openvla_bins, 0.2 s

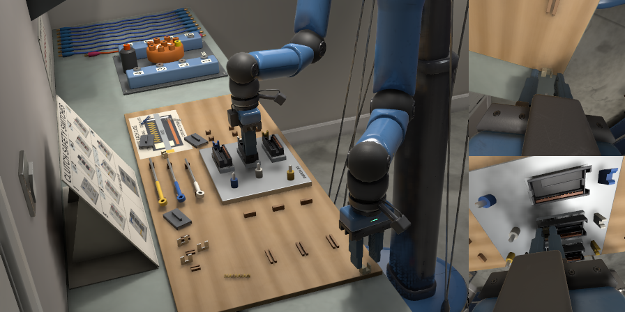R 40 -20 1655, 9 86 50, -26 -47 85, 11. L 261 202 1279, 8 86 51, 92 -26 29, 31. Base. Camera 890, -8 -86 -50

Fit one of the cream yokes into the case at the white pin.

128 128 128 128 128 128 23 128 132 130 128 128 128 85 128 128 128
